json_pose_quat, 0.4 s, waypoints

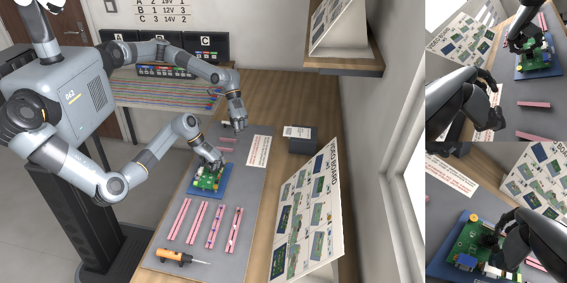R 481 122 857, -9 1 -100, 98 -19 -9, 8, tips 17 29 108, 25 61 110, 6 45 64, -14 42 57. L 537 312 914, 0 0 -100, -55 83 0, 16, tips 17 -23 108, 26 -69 109, 6 -44 75, -13 -40 66. Base. Camera 752 -691 1653, -24 75 -61, 96 26 -6
{"right": {"position": [0.481, 0.122, 0.857], "rotation": [0.030, -0.772, -0.634, 0.031], "gripper": 0.008, "thumb": [0.017, 0.029, 0.108], "index": [0.025, 0.061, 0.110], "middle": [0.006, 0.045, 0.064], "ring": [-0.014, 0.042, 0.057]}, "left": {"position": [0.537, 0.312, 0.914], "rotation": [0.002, 0.290, -0.957, 0.002], "gripper": 0.016, "thumb": [0.017, -0.023, 0.108], "index": [0.026, -0.069, 0.109], "middle": [0.006, -0.044, 0.075], "ring": [-0.013, -0.040, 0.066]}, "base": [0.000, 0.000, 0.000]}

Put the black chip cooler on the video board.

{"right": {"position": [0.481, 0.122, 0.851], "rotation": [0.044, -0.777, -0.627, 0.042], "gripper": 0.000, "thumb": [0.019, 0.040, 0.104], "index": [0.024, 0.051, 0.104], "ring": [-0.013, 0.042, 0.057]}, "left": {"thumb": [0.017, -0.024, 0.107], "middle": [0.006, -0.044, 0.074]}}
